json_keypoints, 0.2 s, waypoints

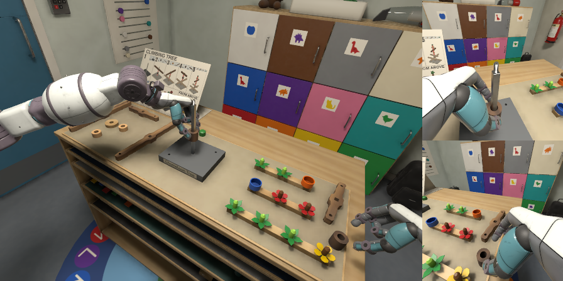R 731 -485 84, -3 53 -85, 100 4 -1, 30, tips 22 23 153, 22 93 155, 8 54 93. L 823 77 141, -4 -53 -85, -100 6 0, 18, tips 22 -30 152, 23 -82 155, 9 -55 79. Base. Camera 277 -255 572, 73 34 -59, 46 -88 7
{"right": {"points": [734.8, -548.0, 186.0, 705.8, -485.7, 84.4, 756.3, -483.6, 83.9], "thumb": [21.7, 22.7, 152.9], "index": [21.8, 93.0, 154.6], "middle": [8.5, 54.2, 93.1]}, "left": {"points": [827.2, 140.2, 242.5, 803.9, 77.9, 140.9, 842.0, 75.5, 140.8], "thumb": [21.8, -30.1, 152.5], "index": [22.9, -81.8, 154.5], "middle": [8.9, -55.4, 79.1]}, "base": [0.0, 0.0, 0.000]}

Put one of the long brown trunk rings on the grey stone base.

{"right": {"points": [734.9, -548.1, 185.6, 705.8, -485.7, 84.1, 756.5, -483.6, 83.5], "thumb": [21.7, 22.6, 152.9], "index": [21.5, 92.8, 154.4], "middle": [8.4, 54.2, 93.8]}, "left": {"points": [826.3, 139.7, 198.5, 810.8, 76.8, 96.9, 833.5, 75.4, 96.8], "thumb": [22.2, -39.2, 151.0], "index": [24.7, -73.1, 152.2], "middle": [8.9, -55.4, 79.0]}, "base": [0.1, -0.1, 0.000]}
